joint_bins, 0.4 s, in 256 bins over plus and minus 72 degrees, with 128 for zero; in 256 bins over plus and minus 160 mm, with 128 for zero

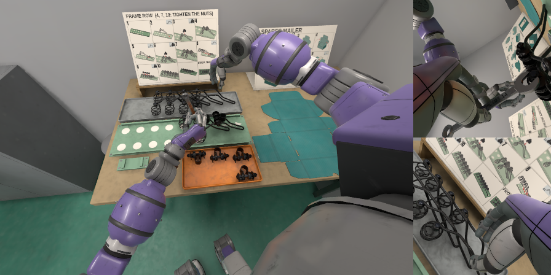R joints 71 57 -45 87 55 -63 23, 592 -354 172, 0 0 -100, 100 0 0, 29, tips 15 25 124, 23 69 125, 7 69 125, -10 40 66. L joints 38 8 -51 91 -31 14 -31, 477 -180 180, 91 -41 10, 42 87 -26, 7, tips 13 -37 125, 22 -59 126, 4 -60 126, -10 -41 66. Torso joints 462. Base. Head -30 55. Camera 135 -36 559, 50 -29 -82, -50 -87 0

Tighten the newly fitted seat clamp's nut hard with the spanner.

128 128 128 128 128 128 128 75 128 128 128 128 128 128 128 128 128 128 128 128 134 130 118 130 123 117 127 0 128 128 128 128 128 128 128 128 128 128 128 128 128 128 128 128 128 128
